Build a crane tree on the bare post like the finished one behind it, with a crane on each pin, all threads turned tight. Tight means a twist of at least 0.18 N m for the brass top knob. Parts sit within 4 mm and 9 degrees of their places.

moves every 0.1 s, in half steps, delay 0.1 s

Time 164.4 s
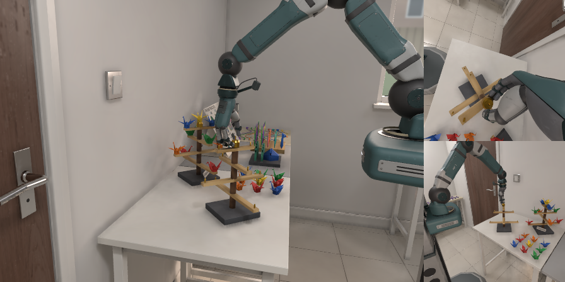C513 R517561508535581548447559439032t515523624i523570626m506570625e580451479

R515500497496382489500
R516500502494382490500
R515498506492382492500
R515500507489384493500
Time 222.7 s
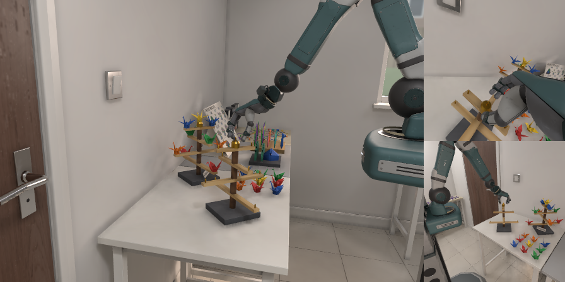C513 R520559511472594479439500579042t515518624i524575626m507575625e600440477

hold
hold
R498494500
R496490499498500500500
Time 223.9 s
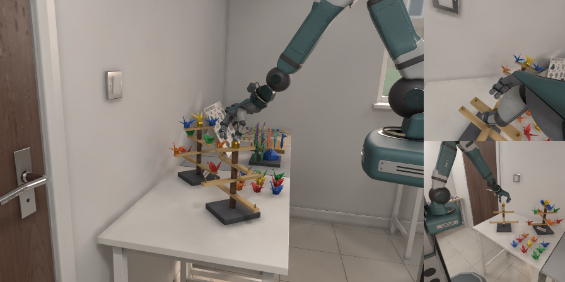C513 R512560508470591473443505582042t515518624i524575626m507575625e597442478

R488524491
R490526491498498500500
R492530492
R494530492500498500500
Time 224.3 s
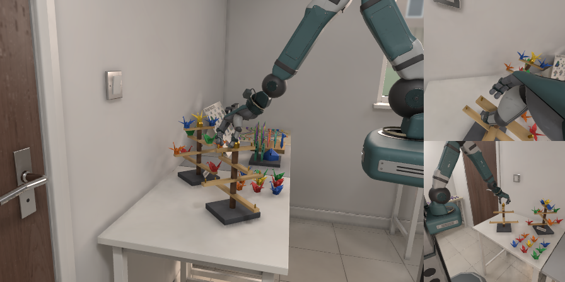C513 R509565506470591471442507581042t515518624i524575626m507575625e592444479

R498524491
R502514490500498500500
R505504489500498500500
R505500489
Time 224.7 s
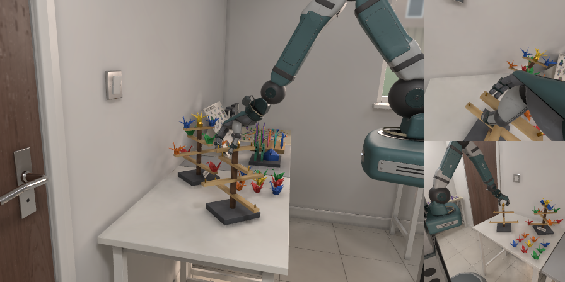C513 R509569504470591470441507581042t515518624i524575626m507575625e588447480

R504498491500498500500
R504500491
hold
Ri499497499
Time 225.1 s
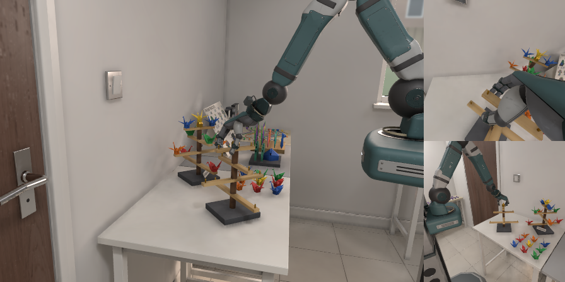C513 R510569502470591470441507580043t515518624i524577626m507575625e588446479

hold
hold
Ri500497500
hold
Ri500496500
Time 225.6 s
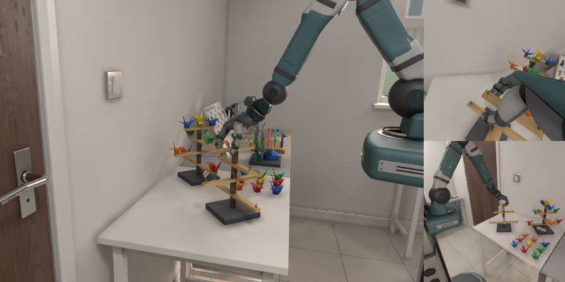C513 R510569502471591470440507580043t515518624i524576625m507576625e588446479

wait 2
R500500502
R496500507i499496500
R495498513500502500500
R495496513
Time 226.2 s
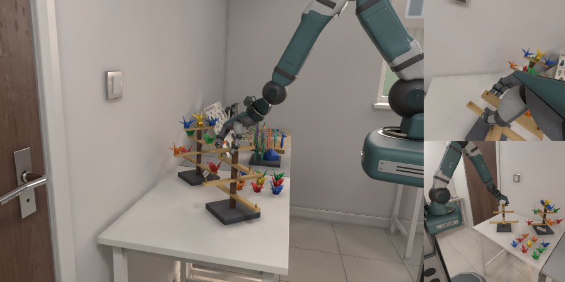C513 R510569502471591470441507580042t515518624i524574625m507575625e588446479

R497490512500502502500i500501500
R504476511500502502500i501503500
R508464512500502500500
R506474508500502500500
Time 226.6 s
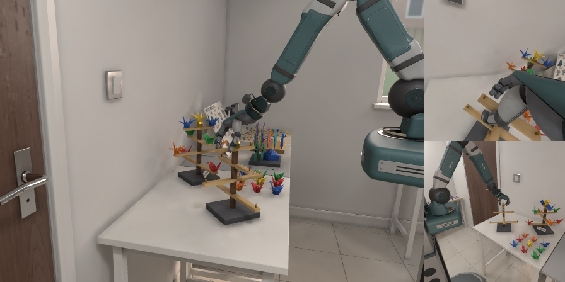C513 R509567505469591471442507581041t515518624i523573625m507575625e590445479

R501490504
hold
hold
R489494495501494496500
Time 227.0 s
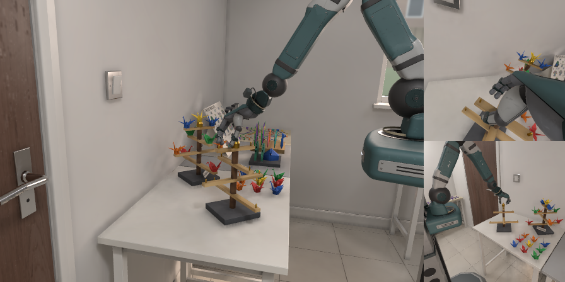C513 R510564506469591471443507582042t515518624i524575625m507575625e592444479

R470492489504486491500
R438500482509470479500
R413512478513456470500
R397530485517446463500
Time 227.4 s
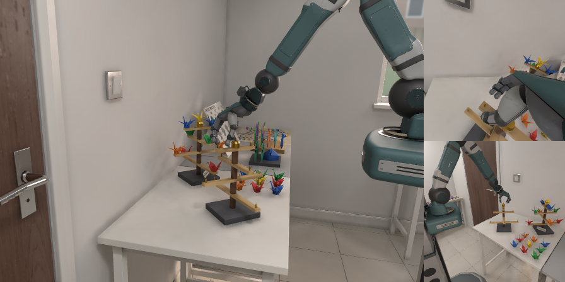C513 R504563504479594471435509575042t515518624i524575625m507575625e589446478

R393550500518440459500
R405572528516440458500
R427586551511444459500
R461594573507448461500
